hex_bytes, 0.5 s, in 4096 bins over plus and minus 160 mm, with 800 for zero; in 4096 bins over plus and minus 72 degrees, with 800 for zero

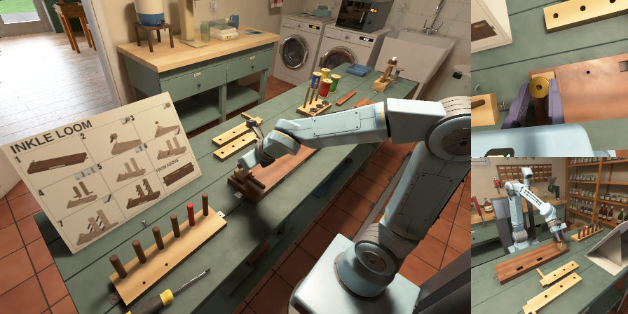R 66 503 580, -44 79 42, 69 0 72, 30. Camera 601, 3 65 76, 100 -5 0

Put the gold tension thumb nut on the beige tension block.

7A17FF8637F780E80BFFF
